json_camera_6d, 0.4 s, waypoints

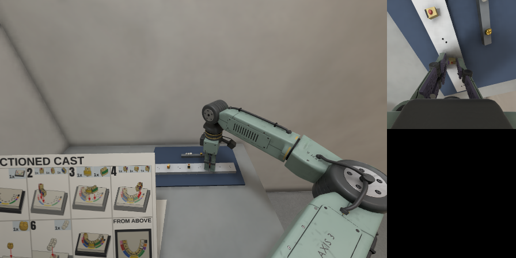R 73 148 645, 0 84 54, 33 -51 79, 23. Base. Camera 518, 0 -84 -54
{"arm": {"position": [0.073, 0.148, 0.645], "rotation": [-0.943, -0.182, 0.278, 0.332, -0.510, 0.793], "gripper": 0.023}, "base": [0.000, 0.000, 0.000]}

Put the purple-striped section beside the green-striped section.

{"arm": {"position": [0.073, 0.149, 0.645], "rotation": [-0.943, -0.182, 0.278, 0.332, -0.510, 0.793], "gripper": 0.006}, "base": [0.000, 0.000, 0.000]}
